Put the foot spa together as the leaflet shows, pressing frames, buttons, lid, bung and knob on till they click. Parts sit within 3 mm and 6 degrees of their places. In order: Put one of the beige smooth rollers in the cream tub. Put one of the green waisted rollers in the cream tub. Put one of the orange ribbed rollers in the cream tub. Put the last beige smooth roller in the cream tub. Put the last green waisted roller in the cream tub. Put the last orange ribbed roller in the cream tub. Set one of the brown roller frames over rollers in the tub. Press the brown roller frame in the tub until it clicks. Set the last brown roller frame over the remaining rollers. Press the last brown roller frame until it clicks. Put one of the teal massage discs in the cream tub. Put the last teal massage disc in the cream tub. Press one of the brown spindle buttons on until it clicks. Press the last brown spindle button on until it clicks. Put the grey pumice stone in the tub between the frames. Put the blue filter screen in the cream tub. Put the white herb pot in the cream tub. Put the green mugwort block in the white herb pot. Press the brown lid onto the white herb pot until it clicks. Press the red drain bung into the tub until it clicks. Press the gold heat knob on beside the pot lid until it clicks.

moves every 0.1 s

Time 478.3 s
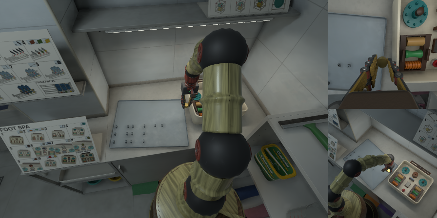C554 R540696407499600499599501515028e536553330

R533492544
R533492544
R533492544
R533492545
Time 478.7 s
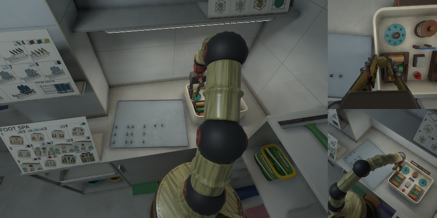C554 R554693425500600499599501515028e542560340

R533492544
R532492544
R533492544
R533492544
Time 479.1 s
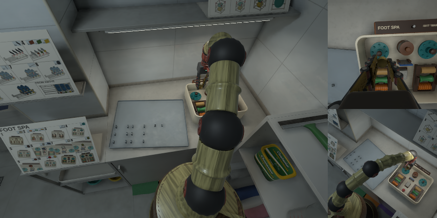C554 R565691442500600498599501515028e549571351

R533492543
R532492543
R531495542
R528500539
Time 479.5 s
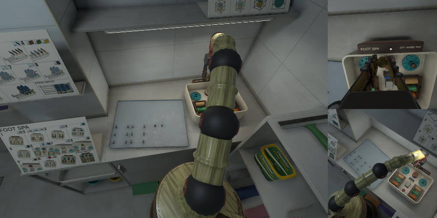C554 R580689462500600498599501515028e556587363

R521506527
R512510515
R504506505
hold
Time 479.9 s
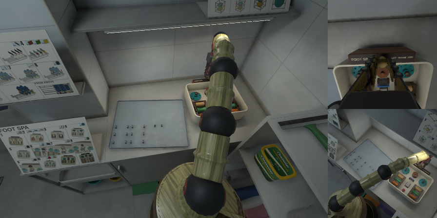C554 R585693468500600499599500515028e559599368

hold
hold
hold
hold
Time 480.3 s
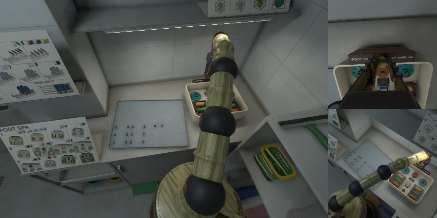C554 R585693468500600499599500515028e559599368

R499498498
R498497497
hold
hold
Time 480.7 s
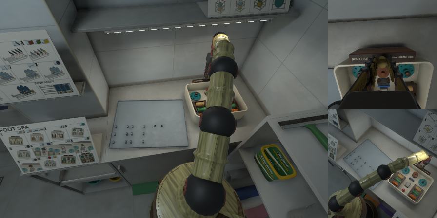C554 R585692468500600499599500515028e559599368

hold
R500499498
R500501498
R500502497
R500503497
